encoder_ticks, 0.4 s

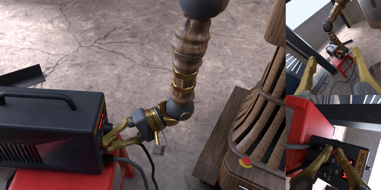R joints 82 5 -2 85 36 69 -77, 496 -414 410, 68 -63 -38, 18 -36 91, 8. L joints 121 39 20 121 59 -53 -8, 361 74 718, 0 -100 -7, -91 3 -41, 100. Torso joints 103. Camera 818 -117 1000, -62 -37 -69, -51 86 -1
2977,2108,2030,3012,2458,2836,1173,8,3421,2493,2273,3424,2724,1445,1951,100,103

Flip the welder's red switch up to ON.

2996,2114,2034,3035,2451,2824,1180,0,3422,2494,2273,3425,2724,1446,1951,100,103
